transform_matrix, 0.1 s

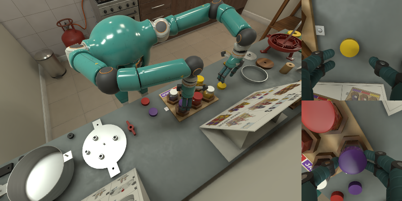R 498 122 892, 0 0 -100, 86 -50 0, 40, tips 0 -28 145, 12 28 146, -12 29 146. L 478 441 879, 4 0 -100, -1 100 0, 61, tips 0 40 145, 12 -38 146, -12 -38 146. Base. Camera 767 -181 1464, -53 24 -82, 49 87 -6
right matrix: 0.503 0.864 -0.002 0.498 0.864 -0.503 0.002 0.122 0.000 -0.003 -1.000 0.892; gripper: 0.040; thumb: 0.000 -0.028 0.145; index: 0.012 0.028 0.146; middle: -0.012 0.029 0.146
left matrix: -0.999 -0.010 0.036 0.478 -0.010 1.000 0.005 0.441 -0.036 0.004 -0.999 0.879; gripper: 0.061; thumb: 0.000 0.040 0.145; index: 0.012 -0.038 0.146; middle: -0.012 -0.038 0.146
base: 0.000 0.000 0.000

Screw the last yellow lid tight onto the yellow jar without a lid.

right matrix: 0.793 0.610 -0.009 0.498 0.610 -0.793 -0.005 0.122 -0.010 -0.002 -1.000 0.890; gripper: 0.025; thumb: 0.000 -0.004 0.137; index: 0.012 0.010 0.140; middle: -0.012 0.008 0.141
left matrix: -0.999 -0.010 0.036 0.478 -0.010 1.000 0.005 0.440 -0.036 0.004 -0.999 0.880; index: 0.012 -0.039 0.146; middle: -0.012 -0.039 0.146
